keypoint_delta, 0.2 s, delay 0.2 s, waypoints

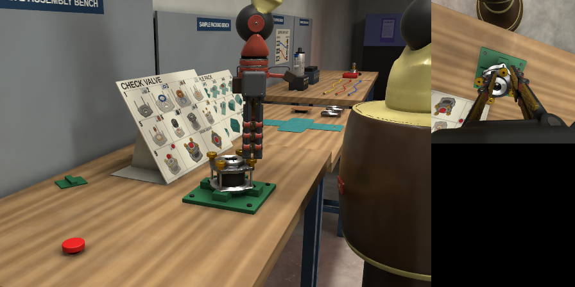R 84 260 936, 0 100 0, -6 0 -100, 34. Base. Camera 390, 0 26 97, 100 0 0

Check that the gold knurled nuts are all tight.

R499514499498501466502501534 B501500500
